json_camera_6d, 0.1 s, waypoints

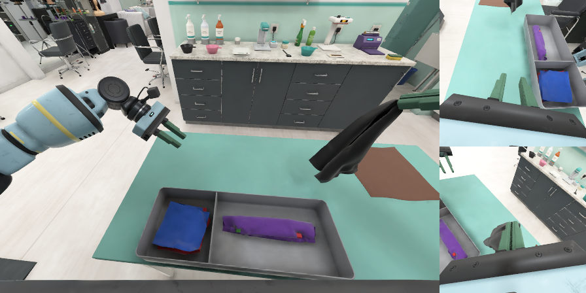R 365 -87 302, -40 -15 91, 58 -81 12, 2. L -128 -21 497, 73 57 37, -28 75 -61, 28. Base. Head 0 46. Camera 1348, 0 -70 -72
{"right": {"position": [0.365, -0.087, 0.302], "rotation": [-0.712, -0.573, -0.406, 0.579, -0.806, 0.121], "gripper": 0.002}, "left": {"position": [-0.128, -0.021, 0.497], "rotation": [0.621, -0.344, -0.704, -0.275, 0.746, -0.607], "gripper": 0.028}, "base": [0.000, 0.000, 0.000], "head": [-0.001, 0.801]}

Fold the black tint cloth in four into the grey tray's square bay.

{"right": {"position": [0.305, -0.108, 0.323], "rotation": [-0.765, -0.449, -0.462, 0.411, -0.892, 0.186], "gripper": 0.003}, "left": {"position": [-0.128, -0.022, 0.497], "rotation": [0.620, -0.345, -0.705, -0.275, 0.746, -0.607], "gripper": 0.028}, "base": [0.000, 0.001, 0.000], "head": [-0.006, 0.800]}
